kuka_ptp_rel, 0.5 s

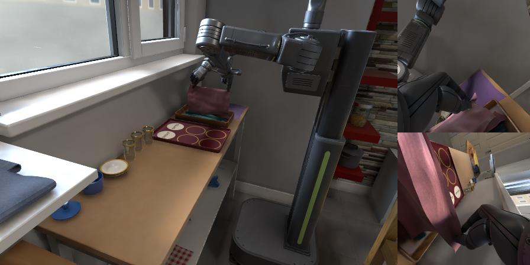R joints 92 48 -110 98 99 -25 -60, 582 -136 168, 53 0 -85, 0 100 0, 0, tips 13 29 105, 14 41 105, 5 38 53, -9 36 47, -18 35 42. L joints 99 14 -115 109 80 -19 14, 382 -136 181, 0 -17 -99, -4 98 -17, 0, tips 12 -31 105, 14 -42 105, 5 -38 53, -8 -36 47, -18 -35 43. Torso joints 744. Base. Camera 114 1102 514, 29 -86 -43, -94 -34 5

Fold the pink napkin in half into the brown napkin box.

R: PTP_REL {A1 -1.70, A2 -4.87, A3 -1.94, A4 -1.70, A5 -7.42, A6 3.38, A7 8.32}
L: PTP_REL {A1 -1.83, A2 3.57, A3 -2.50, A4 1.82, A5 -2.89, A6 0.70, A7 -1.16}
L: GRIP(0.6)
